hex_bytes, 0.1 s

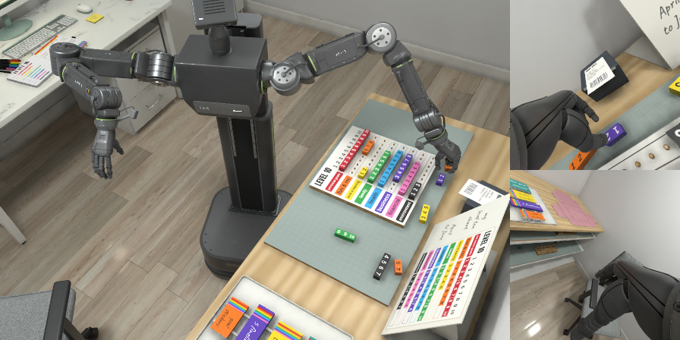R -504 1016 958, 0 100 0, -21 0 -98, 81, tips 13 -10 103, 18 89 104, 3 90 105, -11 90 102, -24 88 86. L 542 1205 1034, 0 100 0, -87 0 50, 13, tips 12 -21 105, 13 -58 106, 5 -37 62, -9 -33 56, -18 -33 50. Base. Camera 2099, -6 75 66, 100 8 0

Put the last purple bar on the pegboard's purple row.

8008008008008008000008008008008008008008008008008008008008008008007F97FF8778037F380EC897FF8128008007EC800800800800800800800800800800800800800
